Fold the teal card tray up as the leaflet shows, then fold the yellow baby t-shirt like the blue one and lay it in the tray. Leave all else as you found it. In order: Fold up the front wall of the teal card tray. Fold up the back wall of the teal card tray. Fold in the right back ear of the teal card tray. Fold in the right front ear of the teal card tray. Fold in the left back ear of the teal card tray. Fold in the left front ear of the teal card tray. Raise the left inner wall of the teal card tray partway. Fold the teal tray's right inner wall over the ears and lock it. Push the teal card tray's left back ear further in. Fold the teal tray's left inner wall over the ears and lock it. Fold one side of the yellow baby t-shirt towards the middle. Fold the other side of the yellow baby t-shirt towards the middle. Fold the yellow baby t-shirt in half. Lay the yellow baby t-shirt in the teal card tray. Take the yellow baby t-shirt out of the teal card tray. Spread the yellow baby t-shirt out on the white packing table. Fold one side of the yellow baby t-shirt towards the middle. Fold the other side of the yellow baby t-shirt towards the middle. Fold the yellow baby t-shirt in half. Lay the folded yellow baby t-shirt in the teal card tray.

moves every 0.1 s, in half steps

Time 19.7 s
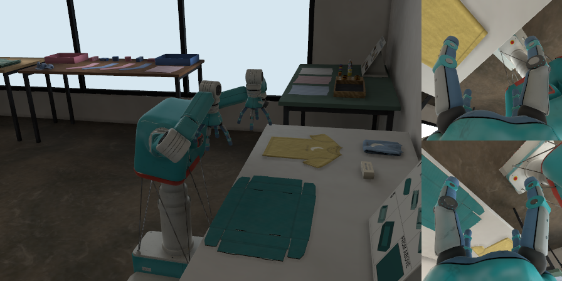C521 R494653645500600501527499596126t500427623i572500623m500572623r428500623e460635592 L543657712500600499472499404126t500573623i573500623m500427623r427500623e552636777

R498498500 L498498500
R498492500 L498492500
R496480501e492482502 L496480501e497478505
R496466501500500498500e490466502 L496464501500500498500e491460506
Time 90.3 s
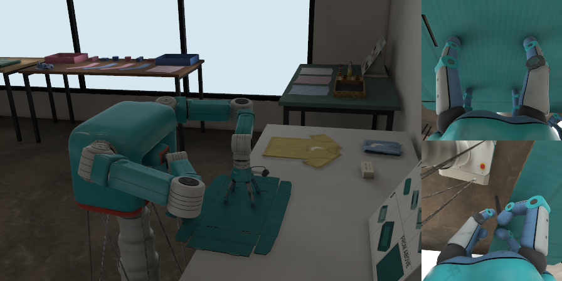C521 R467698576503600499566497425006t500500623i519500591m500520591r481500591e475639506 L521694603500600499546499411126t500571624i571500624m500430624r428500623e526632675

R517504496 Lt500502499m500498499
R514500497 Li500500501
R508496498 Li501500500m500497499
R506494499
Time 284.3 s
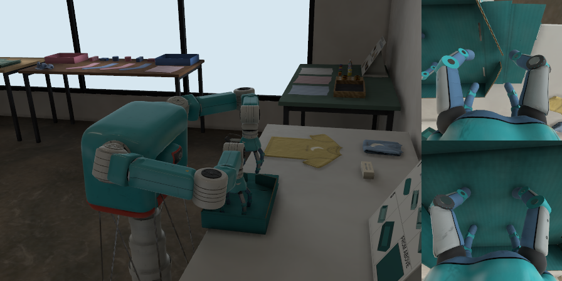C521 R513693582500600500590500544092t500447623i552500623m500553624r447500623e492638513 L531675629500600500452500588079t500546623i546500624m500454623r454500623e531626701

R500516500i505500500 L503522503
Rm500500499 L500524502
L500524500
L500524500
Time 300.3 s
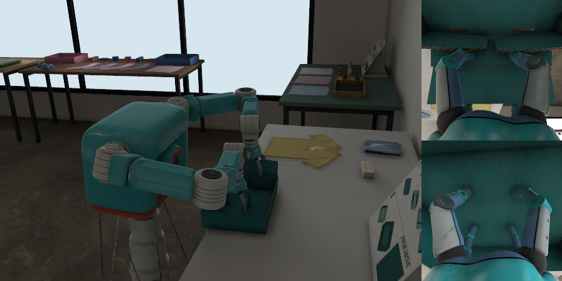C521 R513693582500600500590500544092t500447623i553500623m500553623r447500623e492638513 L533682635505598518413513452078t500546623i546500624m500455623r454500623e533626698

L497498488516500496500
L497498486516502496500e512486458
L497498488514500497500i500500499m500500499e509478463
L498500490512500499500e507484469
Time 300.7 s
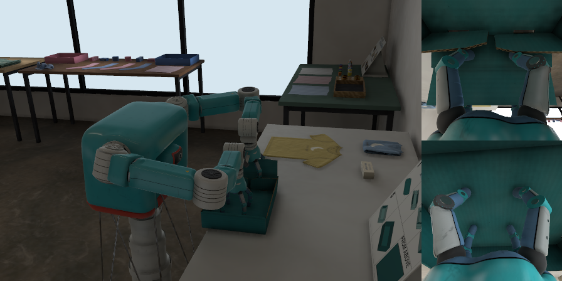C521 R513693582500600500590500544092t500447623i553500623m500553623r447500623e492638513 L532681633508596528414521454079t500546623i546500623m500454623r453500623e535623690

L499502494e504494476
Rr499500500 Li501500500m500501500e502498491
Lm500501501
L500502498500500500500
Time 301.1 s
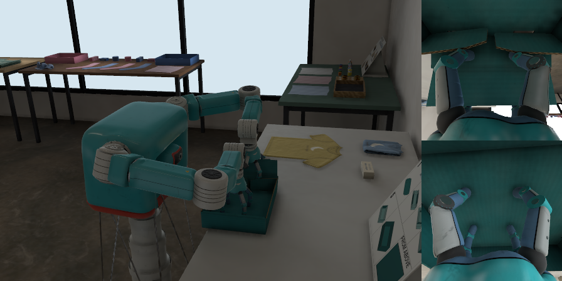C521 R513693582500600501590500544092t500447623i553500623m500553623r447500623e492638513 L532681632508595531414522455079t500546623i546500623m500454622r453500623e536622688

R498516500 Lr502500500
hold
Rr499500501
R498518500i508500499 L500498500499500502500
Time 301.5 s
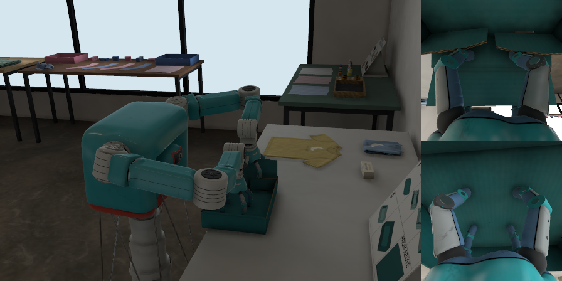C521 R513693582500600501590500544092t500447623i553500623m500553623r447500623e492638513 L532681632509595531414523454080t500546623i546500623m500453623r453500623e536622687

L500492498497500503500
L499484496493500504500m500502501r502500501
Ri507500500 L499476494490500502500
L499472494486500503500
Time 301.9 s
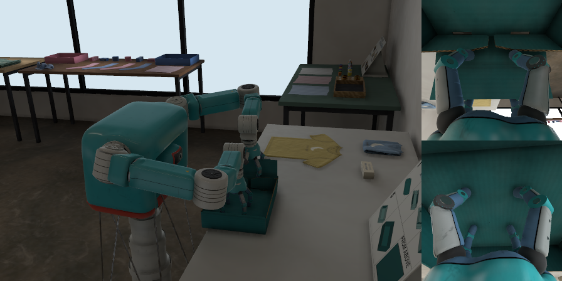C521 R513693582500600500590500544092t500447623i554500623m500553623r447500623e492638513 L532678631507597525413518453078t500546623i546500623m500455624r455500624e535621690

L498474490484500504500r499500500
L499476486484500504500r499500499
L496478484487500505500
L496482483487500505500m500500499
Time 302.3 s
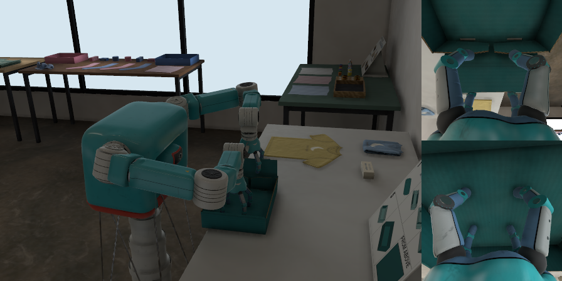C521 R513693582500600500590500544092t500447623i553500623m500553623r447500623e492638513 L531673629504599515413511452078t500546623i546500623m500455624r454500623e534619693

L495484481486500503500
Ri506500501 L495484479484500504500m500499499
L495484479483500504500
L495486479483500506500
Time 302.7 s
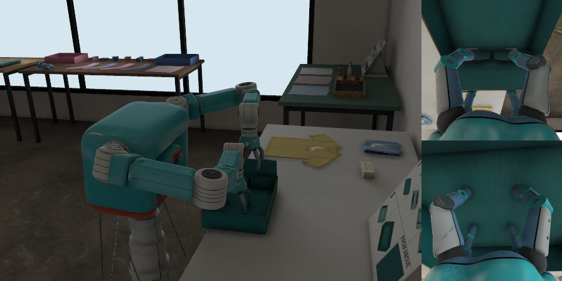C521 R513693582500600500590500544092t500447623i553500623m500553623r447500623e492638513 L530670623500600502413501451079t500546623i546500623m500453623r453500623e534619694

Rr498500501 L494488477481500507500
Rr499500502 L494488477481500505500
L492490477483500504500r501500501
L495494481485500506500
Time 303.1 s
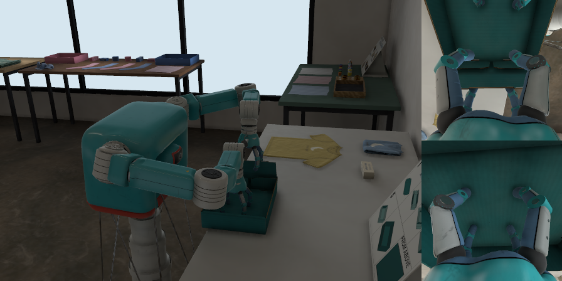C521 R513693582500600500590500544092t500447623i553500623m500553623r447500624e492638513 L528668618496599489413491452080t500546623i546500623m500453623r453500623e533621696

L497496486489500505500
L498496492
Rr498500500 Lm500502501
hold
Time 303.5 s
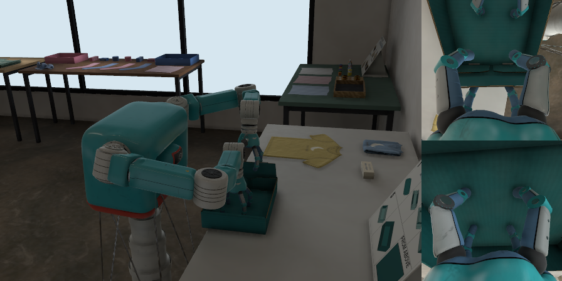C521 R513693582500600500590500544092t500447623i553500623m500553623r447500624e492638513 L528668617495599485413488452080t500546623i546500623m500453623r453500624e533621697

R498518500
L500498502498500500500m500502500r502500499
L502498508494500501500
L504496517488500503500
L509494529481500505500
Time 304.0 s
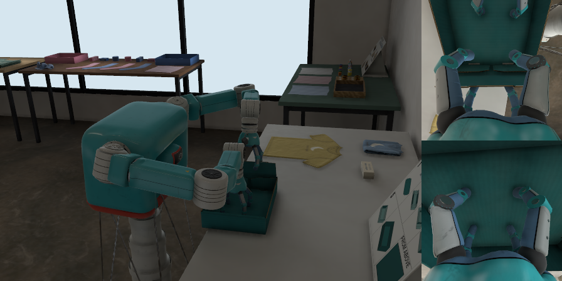C521 R513693582500600500590500544092t500447623i553500623m500553623r447500623e492638513 L528667618494598481413485453079t500546623i546500623m500454623r454500623e532622701

L512494538475500508500
L513496542473500509500
L513498542473500509500
L511502545473500509500
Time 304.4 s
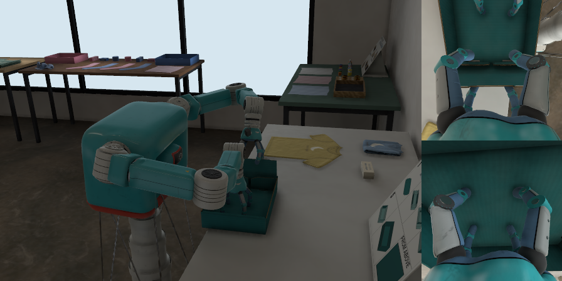C521 R513693582500600500590500544092t500447623i553500623m500553623r447500623e492638513 L530667626489592463414472457079t500546623i546500623m500454623r454500623e523624717

Rr499500500 L511504545473500507500r500500501
L513506542473498507500m500500499
L513506542475498508500r499500500
L513506542481500507500m500499500
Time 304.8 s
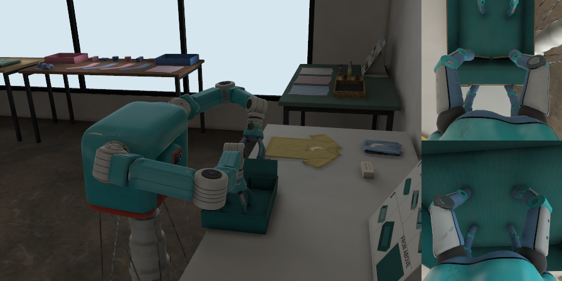C521 R513693582500600501590500544092t500447623i553500623m500553623r447500623e492638513 L533668635484582445416459463079t500546623i546500623m500454623r454500624e511625730

Rr499500501 L513506542484500504500
L515508542486500503500e465486525
L513508542488500503500
L512512540492500502500
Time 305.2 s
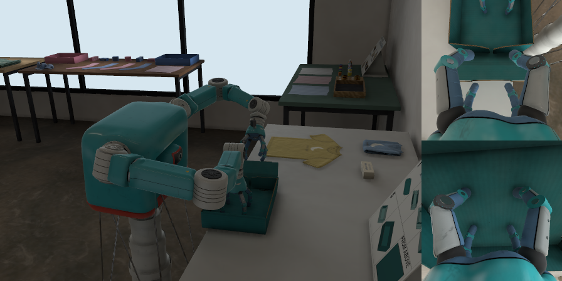C521 R513693582500600501590500544092t500447623i553500623m500553623r447500623e492638513 L536669644482576437417454468080t500546623i546500623m500453623r453500623e503622736

L512516538495500503500
L510514531495500503500
L505512521
L503506512
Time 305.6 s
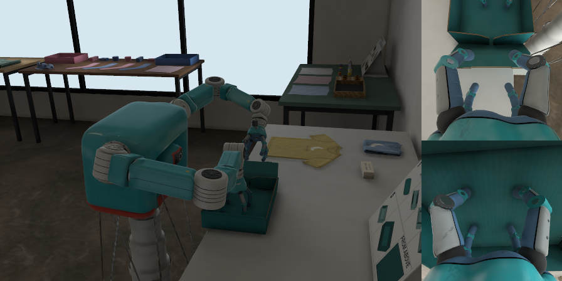C521 R513693582500600500590500544092t500447623i553500623m500553623r447500623e492638513 L537672651481573434418451469080t500546623i546500623m500453623r453500623e499622739

Rr500500501
hold
hold
L501502506498500500500
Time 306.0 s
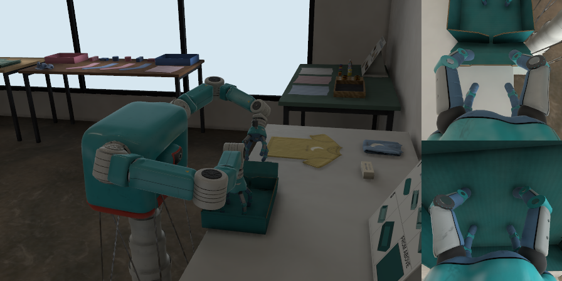C521 R513693582500600500590500544092t500447623i553500623m500553623r447500623e492638513 L537673652481573434418451470080t500546623i546500623m500453623r453500623e499622739

L503504514
L507510521498500500500
L508514525496500501500
Ri506500500 L505522521
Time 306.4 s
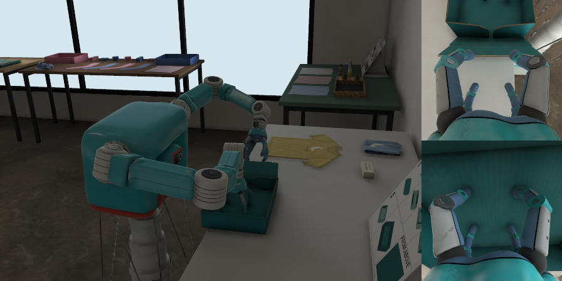C521 R513693582500600500590500544092t500447623i553500623m500553623r447500623e492638513 L539676656481571433418450471080t500546623i546500623m500453623r453500623e497622740

L503528514498500500500
L502530508498500500500
L500530502
L499530494
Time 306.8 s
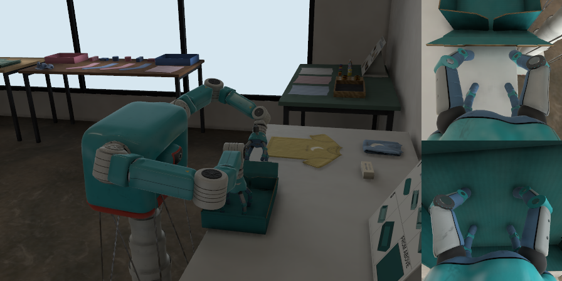C521 R513693582500600500590500544092t500447623i553500623m500553623r447500623e492638513 L539682657480570432419450471080t500546623i546500623m500453623r453500623e497625740

L497526488
L497516486
L497508486
L498502490
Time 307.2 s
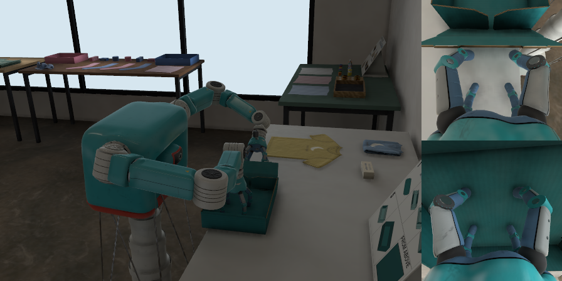C521 R513693582500600500590500544092t500447623i553500623m500553623r447500623e492638513 L538686654480571432419450471080t500546623i546500623m500453623r453500623e499628739

hold
hold
hold
L501494498
L498488492
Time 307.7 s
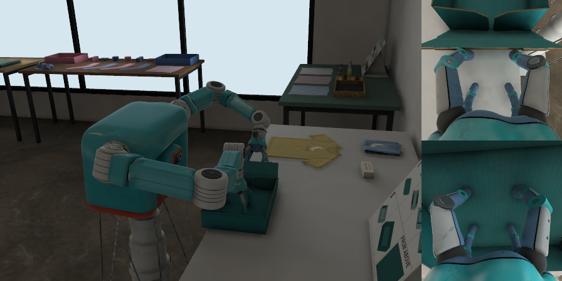C521 R513693582500600500590500544092t500447623i553500623m500553623r447500623e492638513 L538685654481571432419450471080t500546623i546500623m500453623r453500623e499628739

L497484486
L496480484
L496478483
L496478483
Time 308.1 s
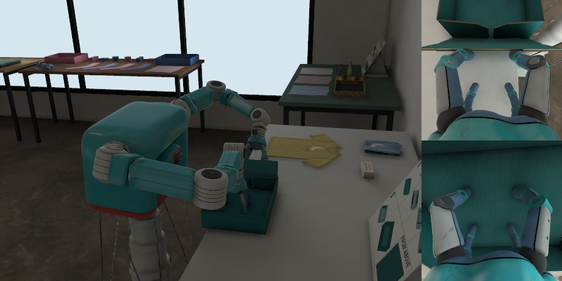C521 R513693582500600500590500544092t500447623i553500623m500553623r447500623e492638513 L537681650481571432419450471080t500546623i546500623m500453623r453500623e500627739

L495480481
L495482481
L495482479
L495482479502500500500
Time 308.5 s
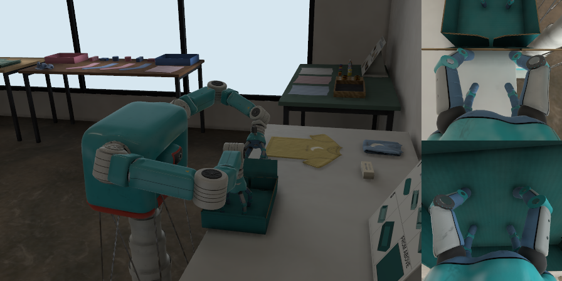C521 R513693582500600500590500544092t500447623i553500623m500553623r447500623e492638513 L536678646481571432419450471079t500546623i546500623m500453623r453500623e501627738

L494482477
L494484477502500500500
L494486477504500499500
L494488477504500499500
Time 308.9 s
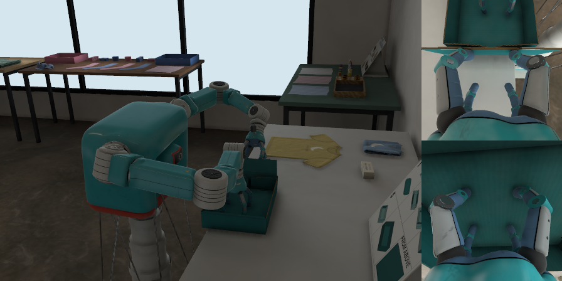C521 R513693582500600500590500544092t500447623i553500623m500553623r447500623e492638513 L535675641481573434418451470079t500546623i546500623m500453623r453500623e504627736

L492488475504500499500
Rr500500501 L491490473506500499500
L493490473506500499500t500502499
L493492473506500499500e522494482
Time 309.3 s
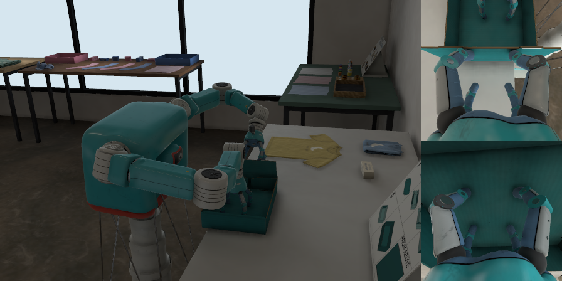C521 R513693582500600500590500544092t500447623i553500623m500553623r447500623e492638513 L533673635482575437418453468079t500546623i546500623m500453623r453500623e508628733

L494494475506500499500e520496483
L494496475508500498500t500502500
L493498473508500498500
L491500473510500498500t500501501
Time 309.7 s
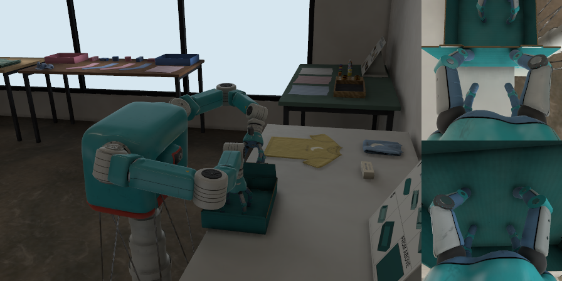C521 R513693582500600500590500544092t500447623i553500623m500553623r447500623e492638513 L532672630483578440417456466080t500547622i546500623m500453623r453500623e513627729

L491502473510500498500
L491502471512500497500
L493506473515500494500
L493510473519502493500i501500501
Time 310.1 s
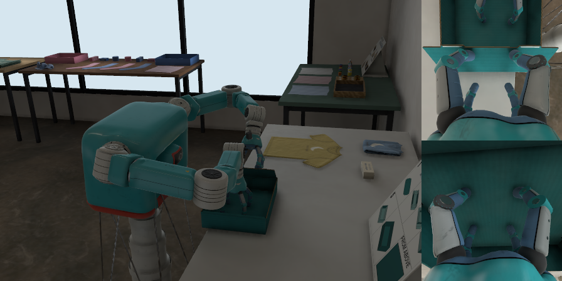C521 R513693582500600500590500544092t500447623i553500623m500553623r447500623e492638513 L530673625485584448416461462080t500547623i545500623m500453623r453500623e518628723

L494514477519502495500i502500501
L493518479519500495500
L494522483516500496500t500499500i503500501
Ri505500500 L495526487512500497500
